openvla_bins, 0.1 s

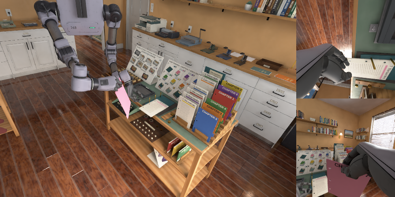R -173 -76 995, 39 23 89, 89 -33 -31, 0, tips 15 41 123, 21 52 125, 5 50 125, -12 43 56, -28 41 50. L -61 -4 1389, 86 50 -4, 47 -83 -30, 18, tips 15 -30 124, 22 -64 125, 5 -63 125, -11 -40 66, -27 -38 59. Base. Camera 867, 8 -82 -56

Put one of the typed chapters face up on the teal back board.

128 128 128 128 128 128 0 128 128 128 128 128 128 128 128 128 128 128 128 128 128 128 120 133 128 139 152 131 49 128 128 128 128 128 128 128 128 128 128 128 128 128 128 128 128 128 128
